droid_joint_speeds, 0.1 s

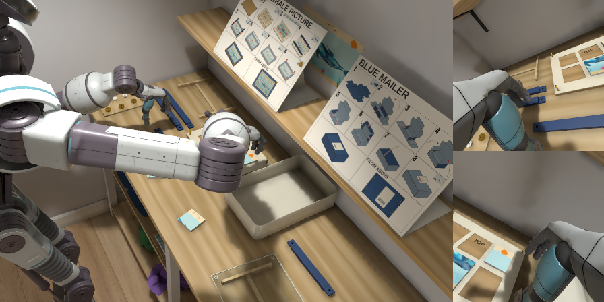R joints 98 39 -116 100 35 -51 92, 747 -118 125, 6 6 -100, 100 -2 6, 76, tips 21 9 153, 34 106 155, 9 106 155. L joints 16 29 -18 129 3 -95 48, 541 234 124, 1 -1 -100, -93 -36 -1, 82, tips 22 -6 153, 33 -109 155, 9 -109 154. Torso joints 548. Base. Camera -12 -1177 1342, 39 62 -68, 87 -50 5

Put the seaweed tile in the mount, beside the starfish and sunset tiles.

[0.15, 0.52, -0.12, 0.52, -0.07, -0.04, -0.12, 0.36, 0.000, 0.000, 0.000, 0.000, 0.000, 0.000, 0.000, 0.000, 0.000, -0.49, -0.16, 0.03, 0.17, -0.71, -0.24, 0.67, 0.31, 0.000, 0.000, 0.000, 0.000, 0.000, 0.000, 0.000, 0.000, 0.000, -0.002, 0.000, 0.000, 0.00]
